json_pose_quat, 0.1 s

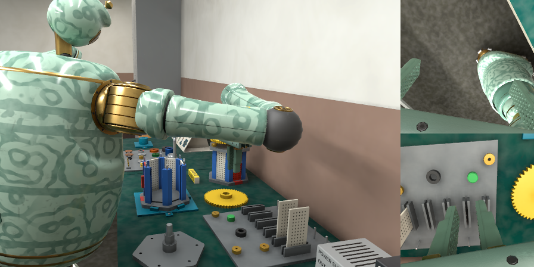R 434 -312 194, 1 1 -100, 50 87 1, 22. L 382 399 323, 0 1 -100, 0 -100 -1, 110. Base. Camera -400 -737 487, 82 54 -20, 55 -83 1
{"right": {"position": [0.434, -0.312, 0.194], "rotation": [0.003, 0.257, 0.966, 0.004], "gripper": 0.022}, "left": {"position": [0.382, 0.399, 0.323], "rotation": [0.004, -1.000, 0.000, 0.002], "gripper": 0.110}, "base": [0.000, 0.000, 0.000]}

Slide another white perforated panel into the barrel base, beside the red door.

{"right": {"position": [0.427, -0.381, 0.188], "rotation": [0.002, 0.286, 0.958, 0.000]}}
